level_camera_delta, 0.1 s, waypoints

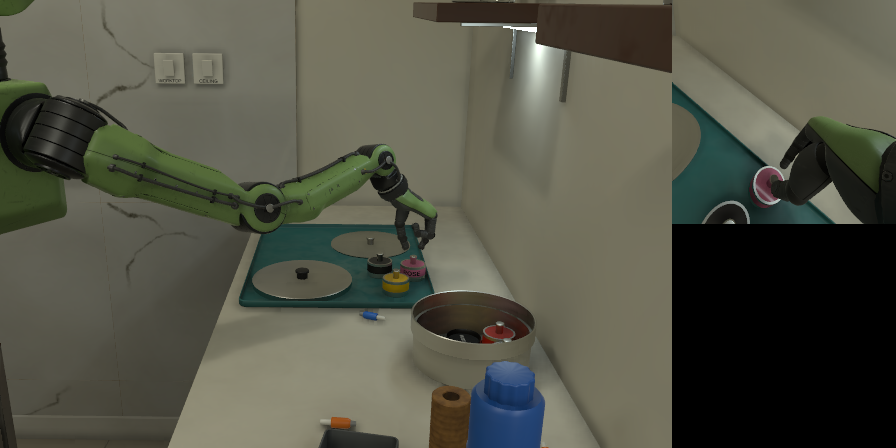R 173 501 1401, -3 100 8, 98 2 18, 10, tips 15 30 124, 15 65 126, 7 44 74, -10 40 66. Base. Camera 585, 0 31 95, 100 -1 0

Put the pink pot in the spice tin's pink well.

R501529500500500500504t500497500i500502500m500500500r500500500 B500500500
